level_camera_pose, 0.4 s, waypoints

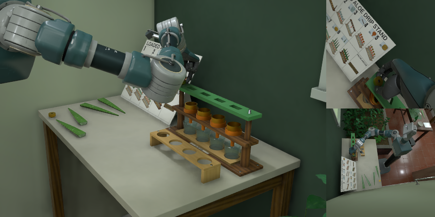R 76 392 1347, 0 100 -1, 62 0 79, 20, tips 13 25 124, 25 62 125, 5 59 125, -10 42 56, -22 42 51. Base. Camera 595, 0 35 94, 100 -1 0
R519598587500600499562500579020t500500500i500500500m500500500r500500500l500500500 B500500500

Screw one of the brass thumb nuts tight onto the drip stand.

R519598587500600500575501566005t506530489i497485495m500488494r500500501
